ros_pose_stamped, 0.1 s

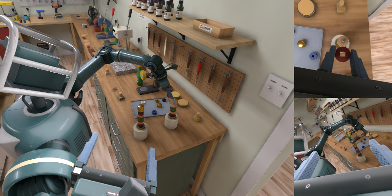R 259 -298 488, 34 94 -7, 90 -35 -26, 110. L 586 188 242, 45 -6 -89, -14 -99 0, 31. Base. Camera 235 -525 778, 24 77 -59, 96 -27 3
right_pose: {position: {x: 0.2586, y: -0.2985, z: 0.4885}, orientation: {x: -0.649, y: -0.336, z: -0.502, w: 0.462}}
right_gripper: {position: 0.1100}
left_pose: {position: {x: 0.5864, y: 0.1882, z: 0.2419}, orientation: {x: 0.970, y: -0.069, z: 0.233, w: 0.016}}
left_gripper: {position: 0.0309}
base: {forward: 0.0000, left: 0.0000, turn_left: 0.000}

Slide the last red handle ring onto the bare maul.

right_pose: {position: {x: 0.2586, y: -0.2985, z: 0.4884}, orientation: {x: -0.649, y: -0.336, z: -0.502, w: 0.462}}
left_pose: {position: {x: 0.6005, y: 0.1860, z: 0.2404}, orientation: {x: 0.970, y: -0.069, z: 0.233, w: 0.015}}
left_gripper: {position: 0.0251}
base: {forward: -0.0001, left: 0.0001, turn_left: 0.000}
